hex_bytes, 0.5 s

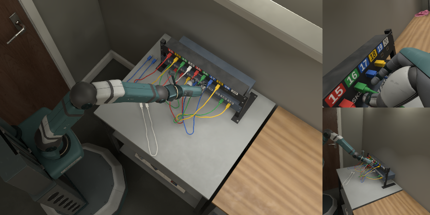R 160 1467 740, 39 55 74, 89 -1 -46, 10, tips 15 29 124, 15 65 125, 6 44 71. Base. Camera 2480, -1 92 38, 100 1 0

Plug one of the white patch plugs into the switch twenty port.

7B56044DF8107A785FE6F7FF8158108057DA7F88018008127FA8007F9
